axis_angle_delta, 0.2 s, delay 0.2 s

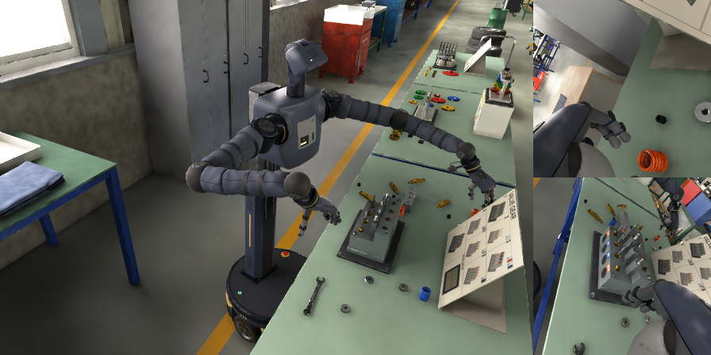R 420 -370 1089, 0 0 -100, 21 98 1, 96, tips 15 -12 123, 21 106 124, 4 106 125, -13 107 122, -28 104 102. L 739 386 938, 7 22 -97, -95 30 0, 40, tips 15 -19 124, 23 -74 126, 6 -74 125, -10 -41 66, -22 -39 59. Base. Camera 883 -1178 1823, -54 66 -53, 76 65 3

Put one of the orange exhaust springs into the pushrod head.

right position: 0.0 0.0 0.0; thumb: 0.0 0.0 0.0
left position: 0.4 0.4 -1.4; rotation: 0.60 -0.48 0.64 0.7; gripper: 4.0; thumb: 0.0 0.0 0.0; index: 0.0 0.1 0.0; middle: 0.0 0.1 0.0; ring: 0.0 0.0 0.0; little: 0.0 0.0 0.0
base: 0.0 0.0 0.0
